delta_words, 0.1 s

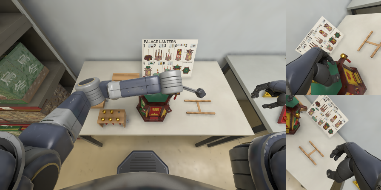R 504 421 240, 0 100 0, -25 0 97, 36, tips 14 21 124, 24 72 125, 6 72 125, -9 40 66, -21 39 60. L 149 478 324, 1 100 3, -41 3 -91, 18, tips 15 -24 124, 15 -70 125, 7 -44 74, -10 -41 65, -21 -40 59. Base. Head 0 57. Camera 754, 0 84 54, 100 0 0

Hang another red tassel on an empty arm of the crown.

R right 0 open 1t500500500r500500500l501500500 L left 40 down 8 near 32 tipnear 1 ccw 4 close 1t500500500i500500500m500500500r500500499l500501501 E501499
